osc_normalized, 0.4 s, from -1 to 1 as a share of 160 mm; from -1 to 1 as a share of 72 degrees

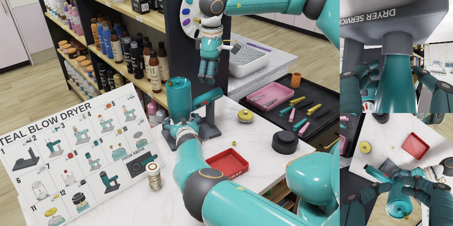R 465 -325 264, 2 1 -100, -7 100 0, 17, tips 0 -18 129, 12 16 130, -12 17 130. L 571 -313 85, 50 -80 -34, 85 53 1, 74, tips 0 46 145, 12 -45 146, -12 -46 147. Base. Camera 197 410 735, 40 -69 -60, -89 -45 -8

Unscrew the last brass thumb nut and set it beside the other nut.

[0.471, 0.136, 0.177, 0.004, -0.001, -0.423, 0.73, 0.000, 0.000, 0.000, 0.000, 0.000, 0.000, 0.000, 0.000, 0.000, 0.000, 0.000, 0.000, 0.000, 0.000, 0.000, -0.18, 0.000, 0.000, 0.000, 0.000, 0.000, 0.000, 0.000, 0.000, 0.000, 0.000, 0.000, 0.000]
